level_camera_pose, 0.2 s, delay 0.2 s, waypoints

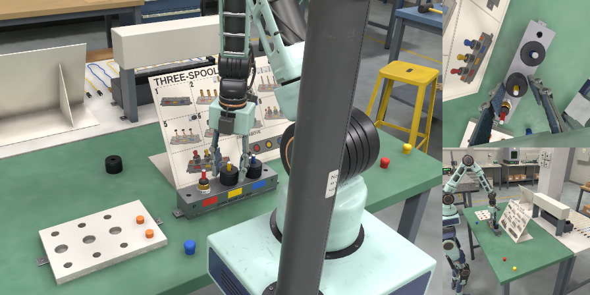R 32 610 940, -2 100 1, 94 2 -34, 55. Base. Camera 695, 1 50 87, 100 -2 0
R508652485498600501594502466055 B500500500

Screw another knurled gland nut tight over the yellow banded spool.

R508652485498600501599502513055
